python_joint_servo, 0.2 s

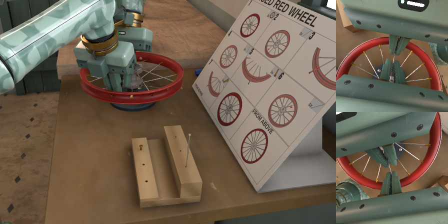R joints 92 -4 -69 70 -136 105 131, 540 131 75, 3 34 -94, 100 -7 0, 3. L joints 96 48 -77 99 -108 93 106, 545 169 77, 4 -41 -91, -99 9 -9, 10. Torso joints 224. Base. Camera 806 -490 406, -19 84 -50, 97 24 3
right.servo_j([1.604, -0.073, -1.200, 1.214, -2.382, 1.831, 2.279])
right.gripper.move(0.003)
left.servo_j([1.671, 0.841, -1.341, 1.730, -1.881, 1.623, 1.844])
left.gripper.move(0.010)
torso.move(0.224)
base.move(0.000, 0.000, 0.000)

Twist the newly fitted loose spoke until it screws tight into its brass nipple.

right.servo_j([1.604, -0.072, -1.200, 1.214, -2.382, 1.832, 2.279])
right.gripper.move(0.000)
left.servo_j([1.762, 0.631, -1.487, 1.295, -1.745, 2.031, 1.698])
